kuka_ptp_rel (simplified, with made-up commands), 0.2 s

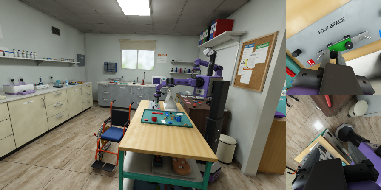R joints 155 52 65 112 89 129 -100, 357 -202 462, 1 0 -100, -94 -35 -1, 94. L joints 91 67 69 90 -66 -83 61, 509 407 70, 1 0 -100, 25 -97 0, 23. Torso joints 824. Base. Camera -731 1505 523, 81 -55 -22, -55 -83 5

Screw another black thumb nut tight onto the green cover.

R: PTP_REL {A1 -0.17, A2 0.16, A3 0.01, A4 0.31, A5 0.01, A6 -0.27, A7 0.28}
L: PTP_REL {A1 -1.96, A2 0.35, A3 2.37, A4 0.09, A5 -0.89, A6 -0.21, A7 -24.08}
L: GRIP(0.0)
SET_torso({t1 1.2})
